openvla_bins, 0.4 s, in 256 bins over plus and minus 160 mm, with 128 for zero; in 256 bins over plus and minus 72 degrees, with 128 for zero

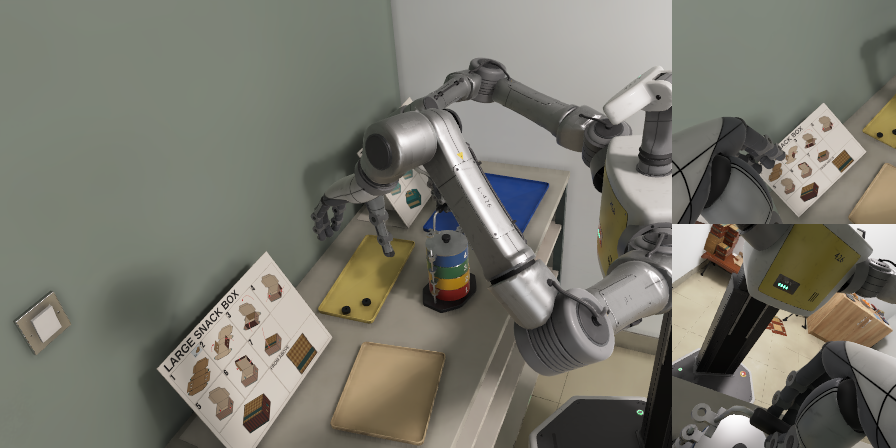R 279 -51 1582, 15 81 56, 70 31 -64, 11, tips 16 34 135, 27 60 136, 7 62 135, -11 46 60. L 41 21 1027, 15 81 57, 77 26 -58, 104, tips 9 10 133, 25 -112 135, 7 -113 135, -11 -113 131. Base. Camera 1995, -15 -81 -56

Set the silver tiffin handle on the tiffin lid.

128 133 131 128 129 128 0 128 128 128 128 128 128 128 128 128 128 128 128 128 128 128 128 128 128 255 128 128 128 128 128 128 128 128 128 128 128 128 128 128 128
